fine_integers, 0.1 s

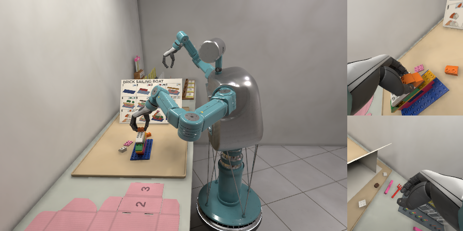R 425 -349 325, 0 0 -100, 99 -14 0, 16, tips 15 31 124, 21 63 125, 4 62 125. L 522 255 117, 6 1 -100, -100 -5 -6, 25, tips 15 -27 124, 21 -67 125, 5 -67 125. Base. Camera 241 1240 617, 10 -91 -40, -100 -8 -5
42470,-34945,32451,-23675,-20593,31,1647,1530,3109,12427,2078,6266,12497,422,6245,12507,52162,25466,11683,-22460,21298,-514,2504,1531,-2682,12415,2061,-6688,12513,472,-6683,12539,0,0,0

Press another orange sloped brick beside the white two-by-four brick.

42596,-34900,32418,-23675,-20588,50,1654,1518,3133,12423,2083,6332,12489,419,6315,12498,52053,25524,11082,-22525,21374,-323,980,1934,-6615,10635,1954,-4169,11534,508,-5160,11941,-11,8,1
